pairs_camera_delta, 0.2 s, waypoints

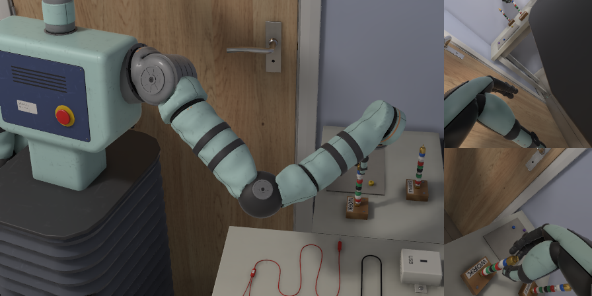R 313 39 1618, 4 82 57, -4 -57 82, 19, tips 13 23 105, 20 55 106, 5 55 105. L -287 -61 1896, 4 82 57, -100 4 2, 81, tips 13 10 103, 18 -89 104, 3 -90 105. Base. Camera 1102, -4 -82 -57

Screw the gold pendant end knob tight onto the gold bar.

R: position x=+0 y=-1 z=+0 rotation rx=-1.1 ry=-22.2 rz=-15.4 grip=-8 thumb thumb_x=+0 thumb_y=+4 thumb_z=-1 index index_x=+0 index_y=-3 index_z=-1 middle middle_x=+0 middle_y=-2 middle_z=-1 | L: position x=+0 y=+0 z=+0 rotation rx=-0.1 ry=+0.0 rz=+0.1 thumb thumb_x=+0 thumb_y=+0 thumb_z=+0 | base forward=+0 left=+0 turn_left=+0.0
